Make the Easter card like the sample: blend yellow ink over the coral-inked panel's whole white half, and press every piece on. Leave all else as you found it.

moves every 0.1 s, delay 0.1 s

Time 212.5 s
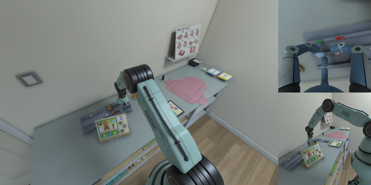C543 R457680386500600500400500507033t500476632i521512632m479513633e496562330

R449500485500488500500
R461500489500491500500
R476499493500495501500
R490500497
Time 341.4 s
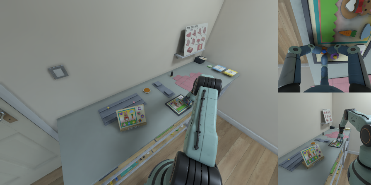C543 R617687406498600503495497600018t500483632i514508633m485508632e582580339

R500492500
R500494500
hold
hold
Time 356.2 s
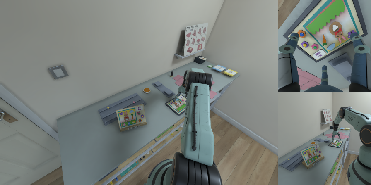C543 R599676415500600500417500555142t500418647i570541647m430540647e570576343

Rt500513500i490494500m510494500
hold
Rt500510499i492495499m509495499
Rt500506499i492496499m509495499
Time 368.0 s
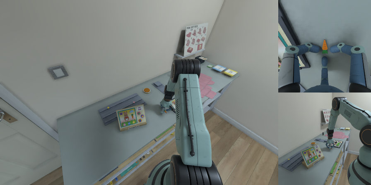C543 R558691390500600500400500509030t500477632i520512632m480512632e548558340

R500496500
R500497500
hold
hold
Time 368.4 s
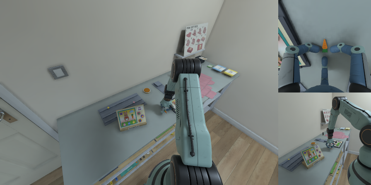C543 R558690390500600500400500509030t500477632i520512632m480512632e548557340

hold
R500496500
R501491501
R504485504500502500500
R511483509500506500500
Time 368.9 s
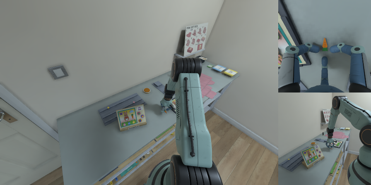C543 R559687390500600500400500510030t500477632i520512632m480512632e549555338

R524487520500515500500
R535495531500524500500
R542499537500528500500
R544499538500528500500
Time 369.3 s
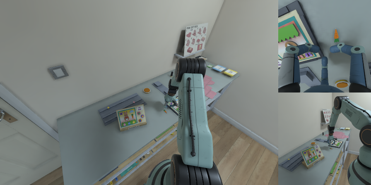C543 R573682403500600500409500541030t500477632i520512632m480512632e556561341

R542499536500527500500
R539499534500526499500
R532500528501521499500
R523500520501514499500
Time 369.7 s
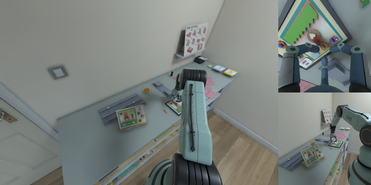C543 R588682416500600499429501570030t500477632i520512632m480512632e566579345

R511499510501507500500
hold
R500500501
hold
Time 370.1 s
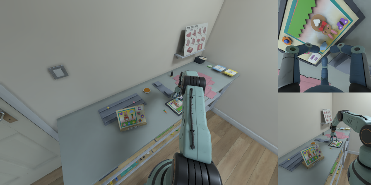C543 R593682420499600500436500577030t500477632i520512632m480512632e568583345

hold
hold
hold
R500509499500501499500
R501517499
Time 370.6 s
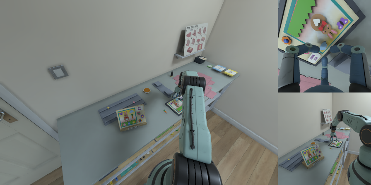C543 R593683420500600500436500577030t500477632i520512632m480512632e567583346

R500517499
R500512500
R500507500
hold
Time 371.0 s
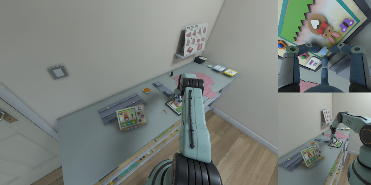C543 R593688420500600500436500577030t500477632i520512632m480511632e568587346

R500502500m500500501
Ri500500501
Rt500500501
Rm499500501
hold
R500501500i500500501
R500500500
hold
R500500500i500499501m499501501
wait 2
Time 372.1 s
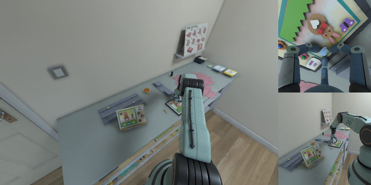C543 R593688420500600500436500577030t500477633i520511633m480511633e568587346

Rt500505500i495497500m504498500
hold
Rt500505500m505497500
Rt500504500i495498500m505497500
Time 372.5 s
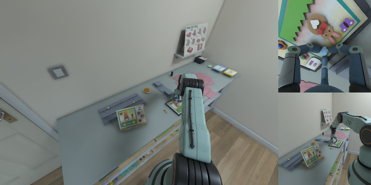C543 R593688420500600500436500577022t500481633i516509633m483510633e568587346

Rt500504500i495498500m505497500
Rt500500498i498499498m502499498
Rt500502497i496497496m504497496
hold
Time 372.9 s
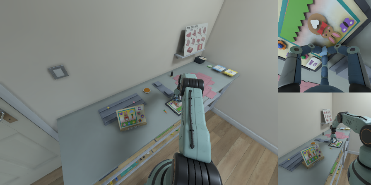C543 R593688420500600500436500577019t500482633i514508633m484509633e568587346

R500500500m504498497
R500498500t500502499
R500496500
R500494500
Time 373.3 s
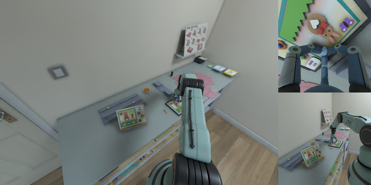C543 R593688420500600500436500577018t500482632i514508632m485509632e568586346

R501491499500503500500
R501489498500508500500t500501499i497499498m502499499
R501491498500509500500
R501495499500505500500
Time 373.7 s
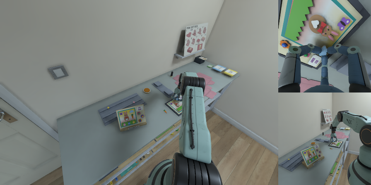C543 R593684419500600500442500582018t500482632i514508632m485509632e567582345

Ri498498499
hold
hold
hold
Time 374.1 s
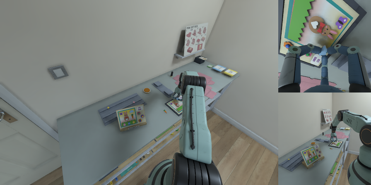C543 R593683419500600500444500583018t500482632i514508632m485509632e568582345

R500507500500504500500
R500513501500508500500
R500513501500506500500
R500509500
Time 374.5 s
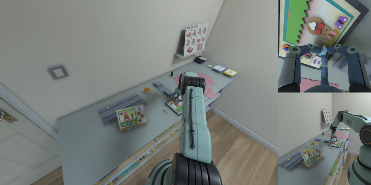C543 R593687419500600500450500587018t500482632i514508632m485509632e568585346

hold
R500502500
Ri498498498m502498499
Rt500502500i497497498m502497499
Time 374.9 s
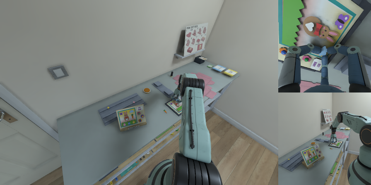C543 R593688419501600500451500587018t500482632i514508632m485509632e568586346

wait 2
Rt500501500i498499499m501499499
Rt500500499i500500499m500500499
Rt500498500i502501500m498501500
Rt500496500i504502500m496502500
hold
Rt500498500i503502500m498501500
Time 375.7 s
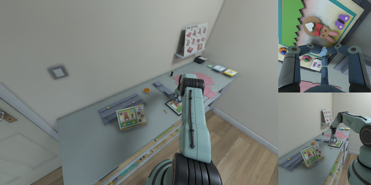C543 R593688419500600500451500587023t500479632i516509632m483510632e568586346

Ri502502500
hold
R500498500i501501500
R500494500t500500501m499500501
R500493500i501500501m499501501
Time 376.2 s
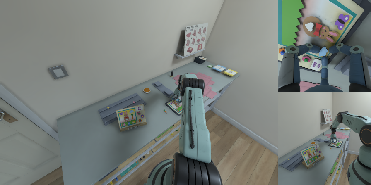C543 R593688419500600500451500587027t500478631i519511632m481510632e568585346

hold
hold
hold
Rt500505500i495498500m504498500
hold
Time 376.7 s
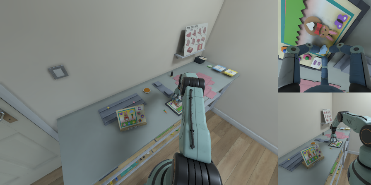C543 R593686419500600500451500587027t500479632i519511633m481511633e568585346

Ri495498500m504497500
Rt500504500i496497500m504497500
Ri496497500m504497500
Rt500503500i496497500m504498500
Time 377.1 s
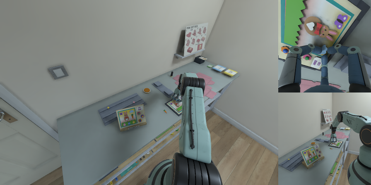C543 R593686419500600500451500587015t500485632i513507633m486508633e568585346

Rt500504500i495497500m505498500
Rt500504500i495497500m505498500
Rt500504500i495497500m504497500
Rt500504500i495497500m504497500
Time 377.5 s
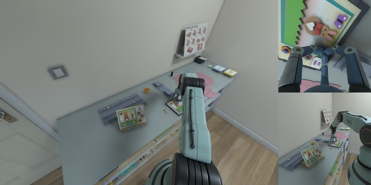C543 R593686419500600500451500587004t500489632i508504633m491505633e568585346

Rt500504500m504497499
Rt500505500m505498499
R500500499t500503500i498499499m502499499
R501500498t500503498i495497496m504498497
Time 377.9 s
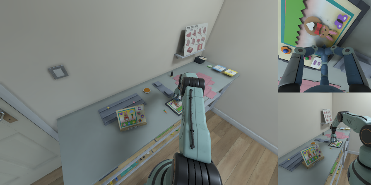C543 R593686419500600500451500587000t500492634i506504634m493504634e568585346

R502502498i494497496m505497497
R501504499
R500505500
R500507500
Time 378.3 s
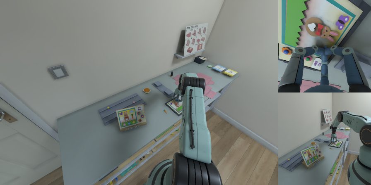C543 R594687419500600500451500587000t500492633i506503634m493503633e568585346

R500508500
hold
hold
R501501499t500508495i488494492m511494492
R501496499t500513491i483491485m517491486
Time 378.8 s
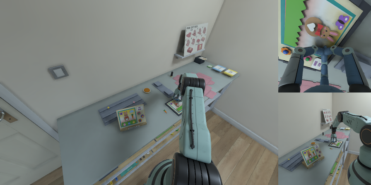C543 R594687419500600500451500587000t500492633i505503633m494503633e568585346

R500496500t500514490i481489482m519490483
hold
Rm518490484
hold
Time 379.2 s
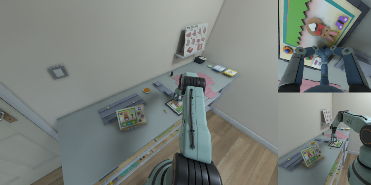C543 R594686418500600500451500587000t500493632i505503633m494503633e568584345

Rt500512490i482490483
R500498500t500506493i489494488m511494489
R499495499t500495498i502501496m498501496
R494491494500495500500t500487501i512507500m488507500
R486490488500488500500t500487502i513508501m487507501
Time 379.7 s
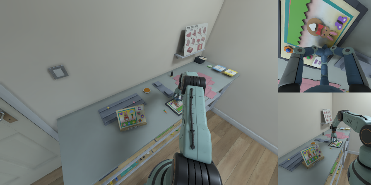C543 R593684417500600500448500585004t500488631i508504631m492504630e567580345

R472492478500478500500
R461497468500470500500m495503501
R456499463499465500500i502501500
R455500463499464501500m500501500
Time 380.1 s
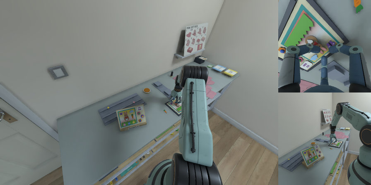C543 R575682403501600501414500551026t500479633i518510633m481510632e559563341

R456500463499464501500
R459501465499467500500t500501500i499500500m501500500
R469505474499476500500
R482508484499485501500
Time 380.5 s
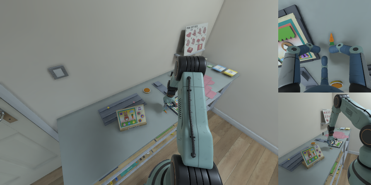C543 R560683391501600501401501513025t500480633i518510632m482510632e549552337

R492506493499493501500
hold
hold
hold
hold
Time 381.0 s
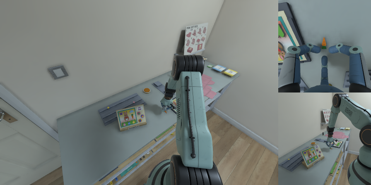C543 R558684389500600500400500506025t500480633i517510632m482510632e548553337

hold
hold
R501510500
R501518501
R501518501
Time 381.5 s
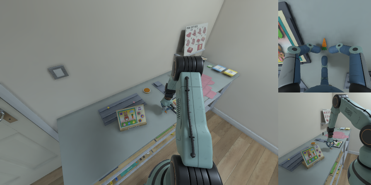C543 R558689389500600500400500507025t500480633i517510632m482510632e548556339

R500512500
R500507500
R500502500
hold
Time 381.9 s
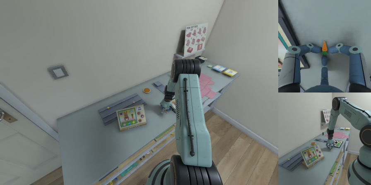C543 R558691389500600500400500506024t500480632i517510632m483510632e549558340

hold
hold
R500500500m500500501
Ri500499501
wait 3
Rt500505500i495497500m505498500
hold
Rt500505500m505498500
Rt500504500m504497500
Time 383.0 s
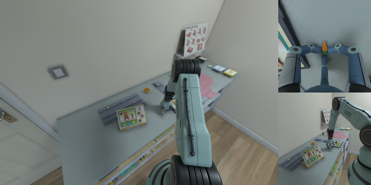C543 R558691389500600500400500507016t500484633i514508633m486508633e549558340

Rt500499500i500500499m504497500
Rt500501498i497498498m502498498
Rt500504496i493495495m506497495
Ri492495495m506497495
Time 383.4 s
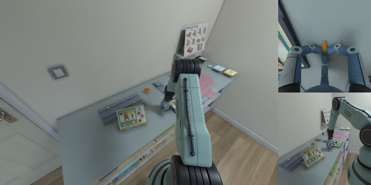C543 R558691389500600500400500507014t500484632i513508633m489507632e549558340

R500500500t500505497
R500499500t500506497i491495495m506496496
R500496500t500507496i490494494m507496495
R500493500t500506497i492495495m506496496
R502487501i491495494m507496495
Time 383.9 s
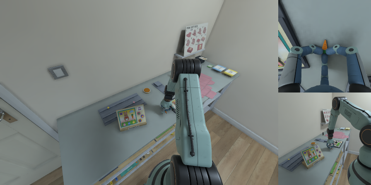C543 R558690389500600500400500507008t500487631i511506632m491505631e548557339

R506480503t500506496i491494493m508495494
R517480509500499500500
R533486520500497500500
R545493527500495500500
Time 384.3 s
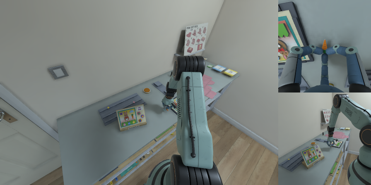C543 R564682393500600500400500505008t500487631i511506632m491505631e553554338

R551498530500495500500
R552500531500495500500
R551501531500495500500
R543503525500496499500
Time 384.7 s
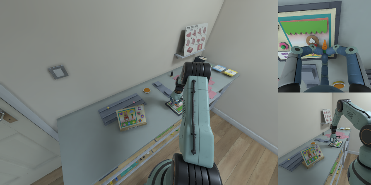C543 R586681405499600499400499497008t500487631i511506632m491505631e565568341

R531506518501497499500
R518506511
hold
hold
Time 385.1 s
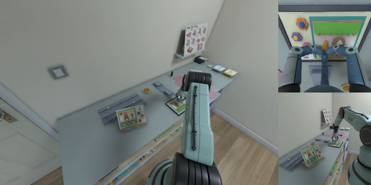C543 R598683412500600500400500494008t500487631i511506632m491505631e570576343

hold
R500500500
hold
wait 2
R499504501502497502500
